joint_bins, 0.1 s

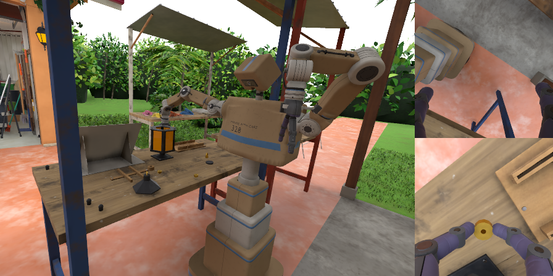R joints 14 108 -76 61 -36 42 -74, 65 -776 81, 0 -1 -100, -79 61 0, 21, tips 0 -19 146, 0 18 147. L joints 156 34 -121 111 -84 51 9, 315 283 359, 0 0 -100, 82 57 0, 126, tips 0 75 146, 0 -74 147. Torso joints 493. Base. Camera 978 525 515, -72 -65 -24, -69 72 9

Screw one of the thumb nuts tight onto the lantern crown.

118 143 130 135 135 139 104 11 128 129 128 128 126 127 128 128 128 128 128 128 128 255 128 128 128 128 128 128 128 128 128 128
